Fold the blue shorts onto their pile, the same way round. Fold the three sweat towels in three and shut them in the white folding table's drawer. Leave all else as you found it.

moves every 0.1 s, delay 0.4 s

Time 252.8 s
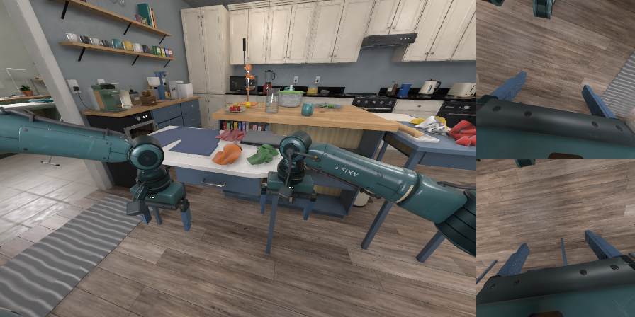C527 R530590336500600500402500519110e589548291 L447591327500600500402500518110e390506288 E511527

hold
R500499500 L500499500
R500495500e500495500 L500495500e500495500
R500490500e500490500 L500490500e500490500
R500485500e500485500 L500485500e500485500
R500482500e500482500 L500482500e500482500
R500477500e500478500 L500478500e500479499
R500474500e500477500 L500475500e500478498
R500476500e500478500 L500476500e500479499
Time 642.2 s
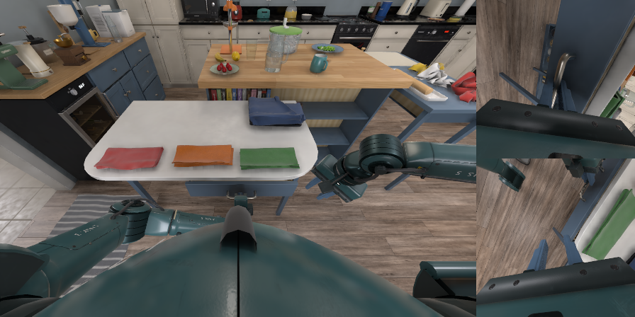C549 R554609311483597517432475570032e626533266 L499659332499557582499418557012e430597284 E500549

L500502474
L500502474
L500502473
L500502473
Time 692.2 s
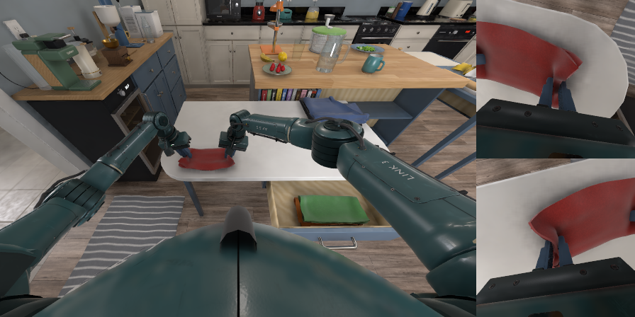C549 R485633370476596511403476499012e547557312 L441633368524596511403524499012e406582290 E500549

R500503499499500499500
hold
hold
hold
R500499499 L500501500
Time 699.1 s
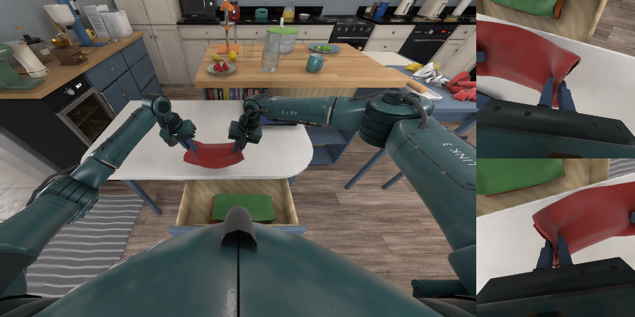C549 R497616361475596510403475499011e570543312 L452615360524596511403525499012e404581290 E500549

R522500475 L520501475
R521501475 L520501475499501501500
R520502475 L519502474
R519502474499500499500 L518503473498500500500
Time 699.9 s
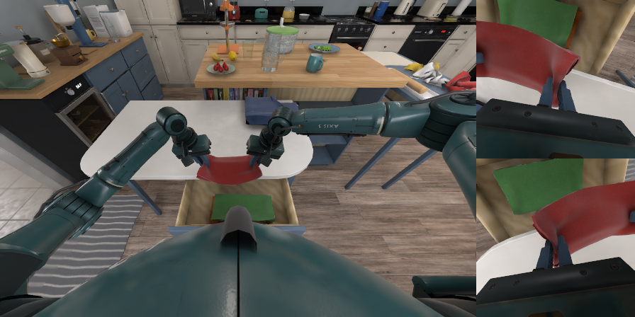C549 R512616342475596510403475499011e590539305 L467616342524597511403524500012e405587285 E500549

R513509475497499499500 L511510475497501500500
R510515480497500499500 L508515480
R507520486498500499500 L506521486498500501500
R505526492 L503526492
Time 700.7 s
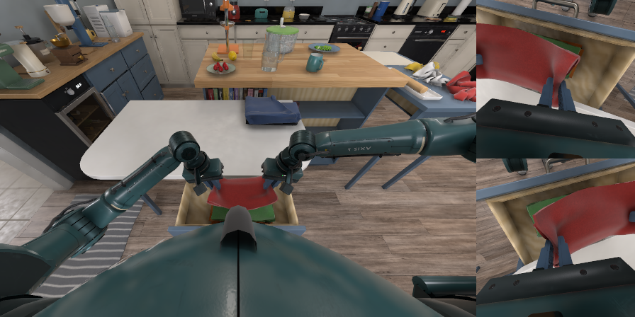C549 R523624322475597504403475499011e602542298 L478625322524597504403524499012e407595277 E500549

R501525500 L499524501
R501519500 L499518500
R501513501 L499513500
hold
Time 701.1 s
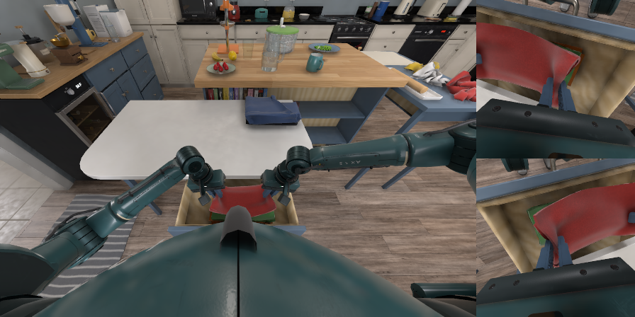C549 R523635321475597503403475499011e600547298 L478636321524597503403524499012e407597273 E500549

hold
hold
hold
R501503501 L499503500
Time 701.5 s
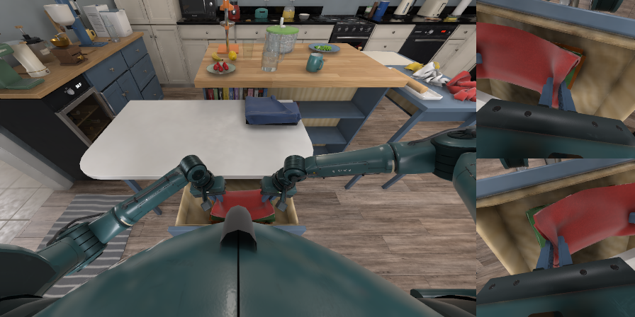C549 R523643321475597503403475499011e598552299 L478644321524597503403524499012e408598271 E500549

R501505501 L499505500
R501508501 L499508501
R501510501 L499510501
R501512501 L499511501
R501512501 L499512501
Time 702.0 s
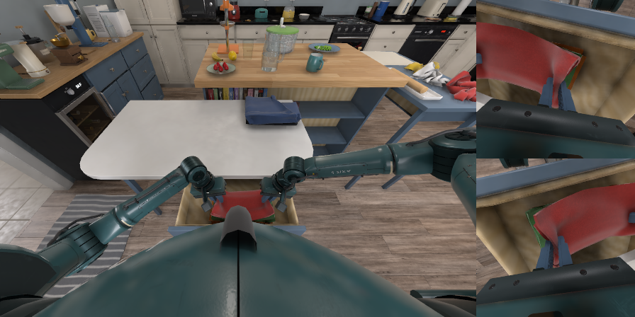C549 R523644321475597503403475499011e598552299 L478645321524597503403524499012e408599271 E500549

R501512501 L499512501
R501513501 L499512501
R501512501 L499511501
R501510501 L499510501
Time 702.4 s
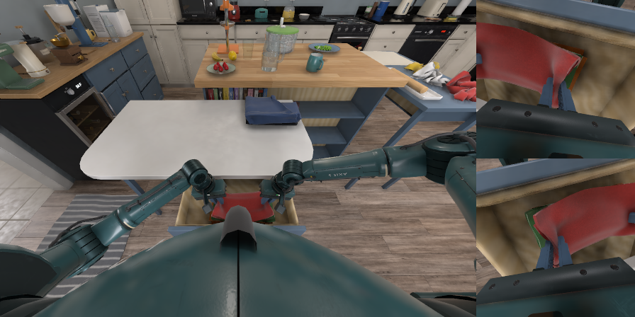C549 R523648321475597503403475499011e597554299 L478649321524597503403524499012e408599270 E500549

R500507501 L499507500
R501505501 L499505500
R501503500
R501502500
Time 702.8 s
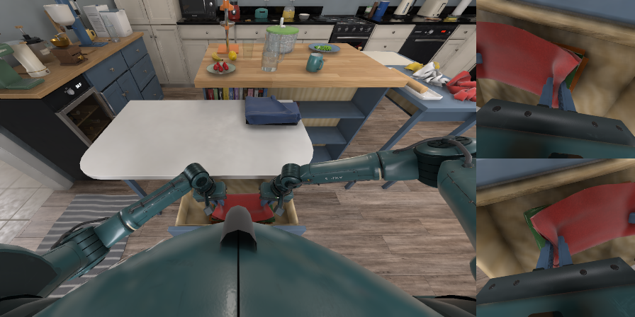C549 R523653322475597504403475499011e596557299 L478653321524597503403524499012e409600269 E500549

hold
hold
hold
R503501500500500498510 L497501500500500501510
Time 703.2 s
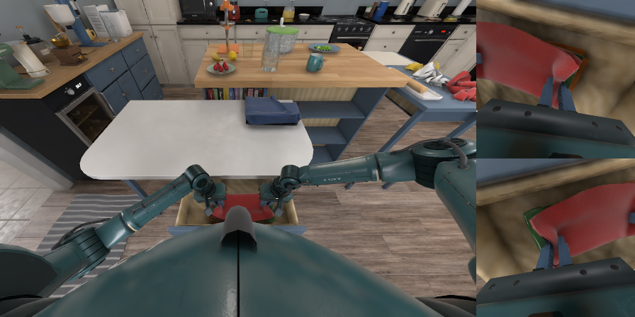C549 R523654322475597504403475499011e595558299 L478655322524597503403524499012e409600269 E500549

R505500500500500497519e497495503 L495501500500500503519
R505500501500500496500 L494501500500500504500
R504500501500500496510 L495500500500500503515
R506500500500500496500 L495500500500500503500
R505499500500500497510 L495499500500500503509
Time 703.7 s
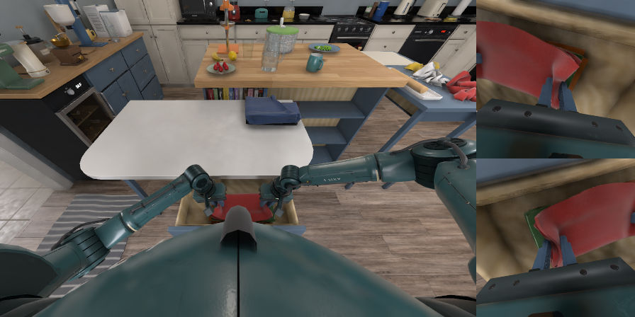C549 R525655322477597504403477499029e595558299 L477655321522597503403522499025e409600269 E500549

R506499500500500497500 L495499500500500504500
R505499500500500497510 L494499500500500504510
R505499500500500496500 L495499500500501503500
R505499500500500496500 L495499500500500503500
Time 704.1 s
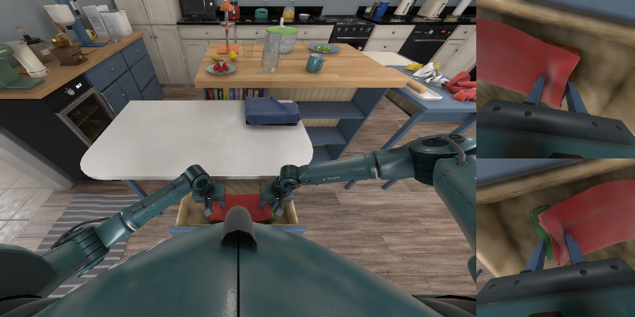C549 R527655322482598504402482499048e594557300 L475655321518598504402518499048e409600270 E500549

L497499500500500502500
hold
hold
hold
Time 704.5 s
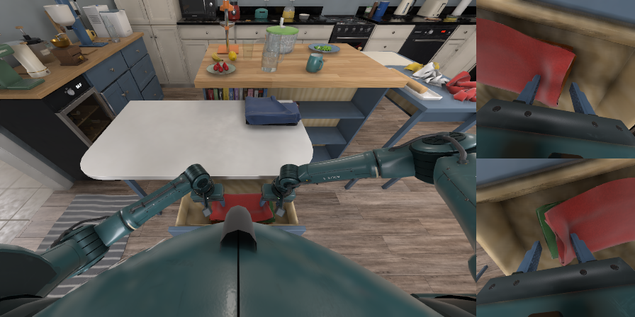C549 R529654322487599504401487499058e594556300 L473655321514599503401514499058e409600270 E500549

hold
hold
hold
L501500500
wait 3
R501500501500500499497 L499500500
R501500502500500498493 L499501500
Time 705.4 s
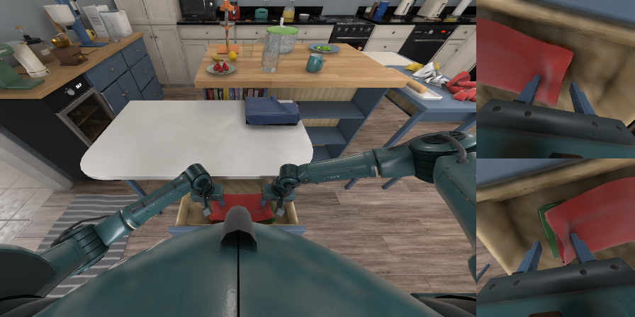C549 R529654322488599504401488499058e594556301 L472655321512599504401512499058e409599271 E500549

R502500501 L499502500
R504500500500500500496 L499502500
R507500500
R508501500500500500496
R508501500
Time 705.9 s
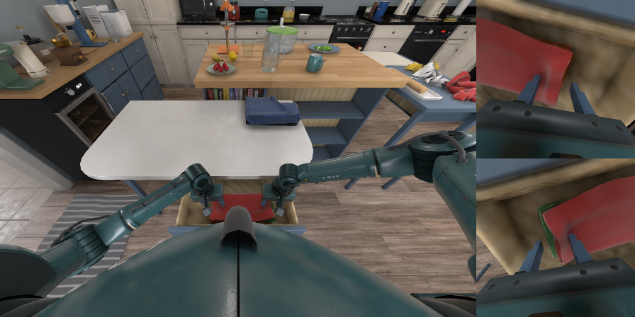C549 R529654322489599504401489499051e593556301 L472655321512599504401512499058e409599271 E500549

R508501500500500499497
R507501500
R506501500
R505501500
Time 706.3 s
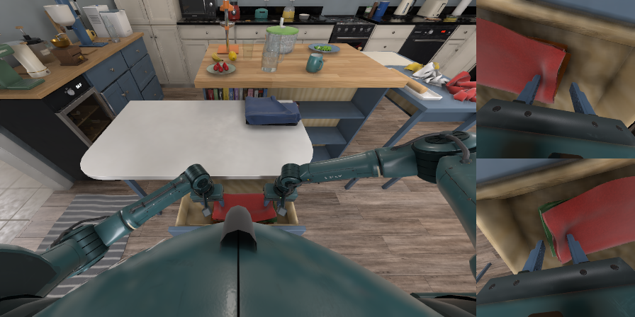C549 R532654322489599504401489499044e595555300 L472655321512599504401512499058e409599270 E500549

R505500500
R503494500 L499495500
R502487500 L499489500500500501500
R500480500 L499481500
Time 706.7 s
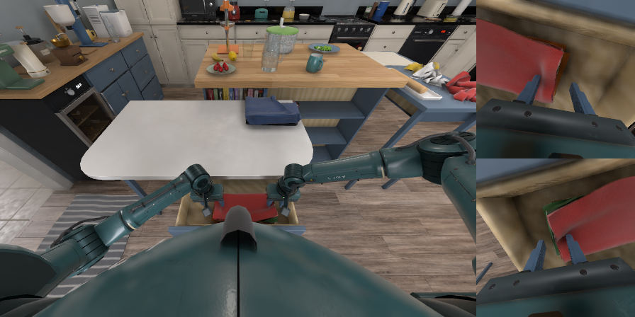C549 R534654322490599504401490499041e596555299 L472655321512599504401512499058e409599270 E500549

R500475499 L499477499500500501482
R502470499 L498474498500501501500e494492508
R504468498501500501500 L497472498500502501500
R505466497502500501500 L496470497501504501500
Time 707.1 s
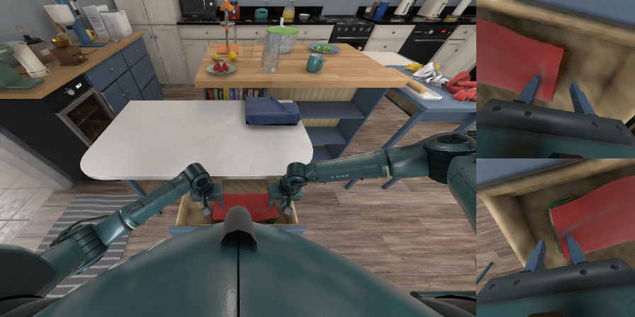C549 R536651322490599504401490499041e599552298 L472652321512599504401512499058e408599271 E500549

R507466496502500501500 L495470496502506501500
R508466497502500502500 L494469495502507500500
R508467497502500502500e516481486 L493471494502507500500
R507471497502501501500 L494475495502507501500
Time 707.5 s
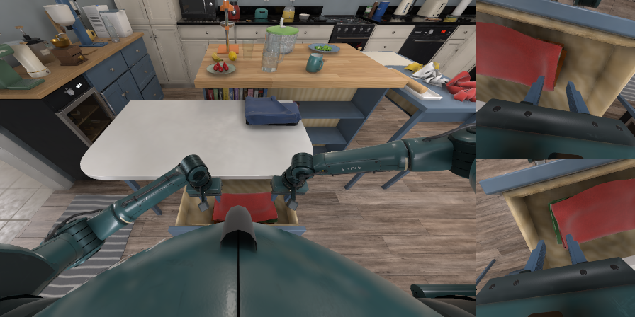C549 R536640322489599505401489499041e602547296 L471642321511599504401511501040e406596274 E500549

R506477497502501500500 L495479496501506501500
R505483498 L497485497501504500500
R503488499501500501500 L498490498
L499495499500501500500
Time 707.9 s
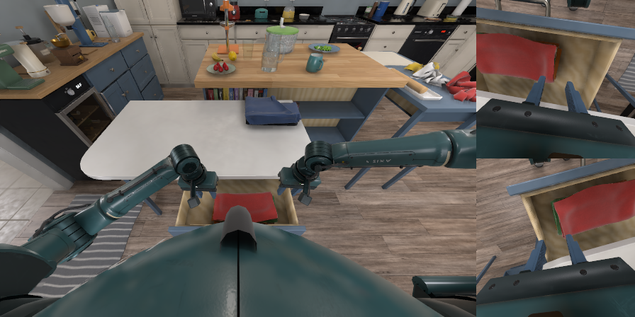C549 R539626320487599508401487499041e609539291 L469630319511599506401510510040e402593275 E500549

hold
R500500500
hold
L501500499500500500470
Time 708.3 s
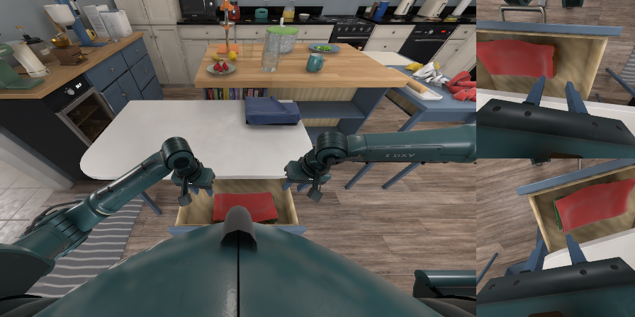C549 R541617319486599510401486500041e613535287 L467622318511599507402509516040e400590276 E500549

L504501496501500500500
L508502490
L513502484502500501500
L517503479503500501500
L520503476504499501500
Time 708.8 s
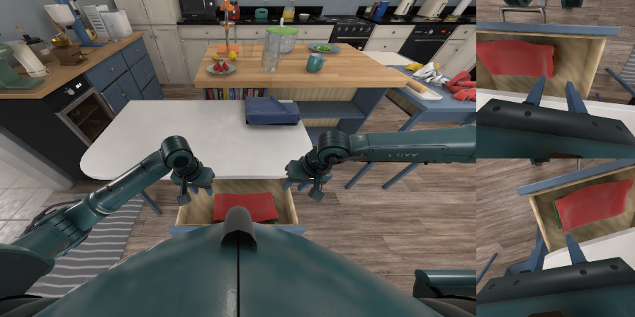C549 R542617319486598510401486500041e613535286 L467622317510599507402509517035e400591277 E500549

L521503475503499500500
L522504474503500500500
L521505475504500501500
L521508475504500501500
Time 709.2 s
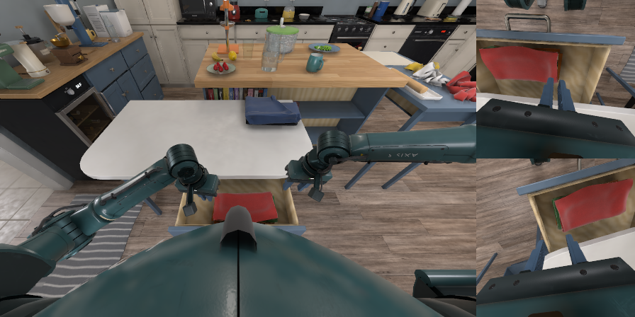C549 R542617319486598510401486500041e613535286 L472623312510599510402508517010e403593276 E500549

L520511477503500500503
L519517479503500500500
L518520481503499500500
L518523482503499500496
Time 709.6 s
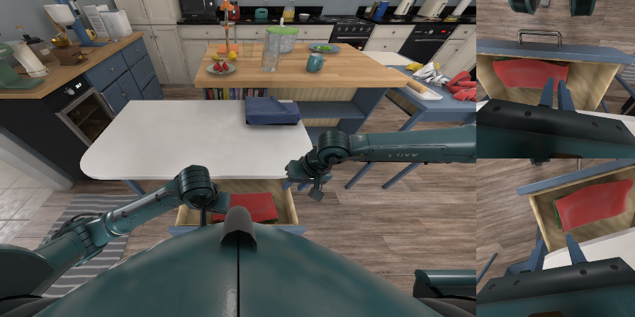C549 R542617319486598510401486500041e613535286 L481624301509598515402506517010e409598274 E500549

L517525484503500500500
L513527487503500500500
L509528492503500500500e501503491
L505527497503500500500e498501494
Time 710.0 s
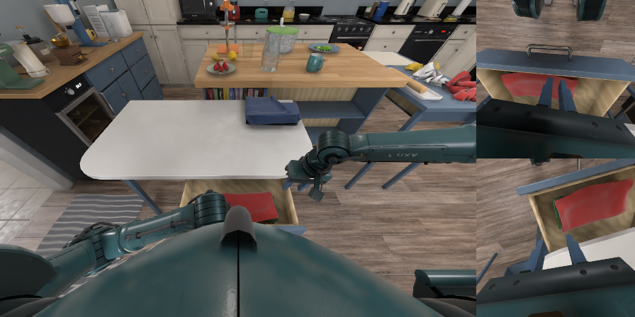C549 R542617319486598510401486500041e613535286 L490632291508597521401505516012e416603269 E500549

L503524500502500499500
L501518501501500499500
L501512501501500500500
L500506501
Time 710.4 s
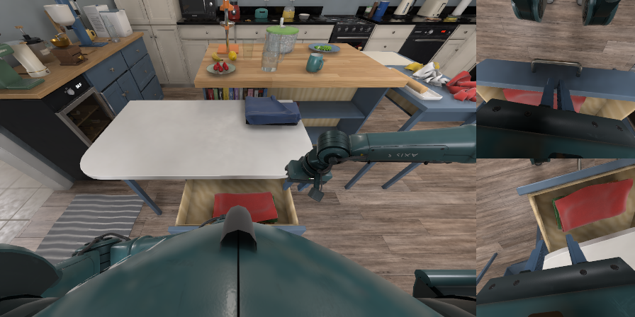C549 R542617319486598510401486500041e613535287 L495644286508596525401503516008e418606265 E500549

hold
hold
hold
L500500503
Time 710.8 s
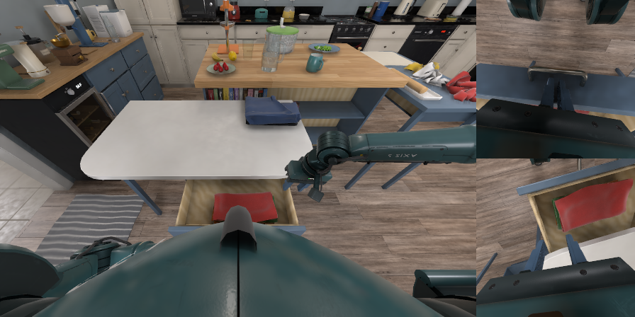C549 R542617319486598510401486500041e613535287 L496650287508596527401504516008e417606264 E500549

L500500507
L500500511502500500500
L501499512504499500500
L500500515505499500500
L500500519506499500500
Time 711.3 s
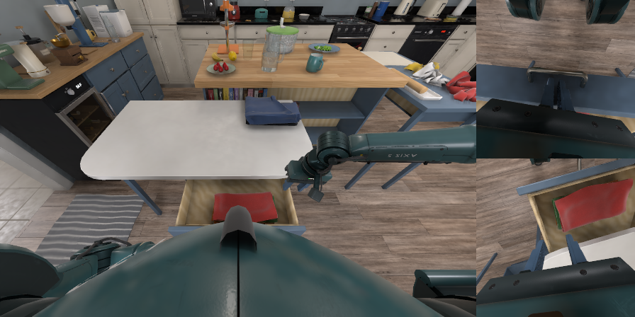C549 R542617319486598510401486500041e613535287 L496651287508596527401503516008e417606264 E500549

L500499524508500500500
L500499526509500500500
L500499528510499500500e499495509
L500499529510499499500
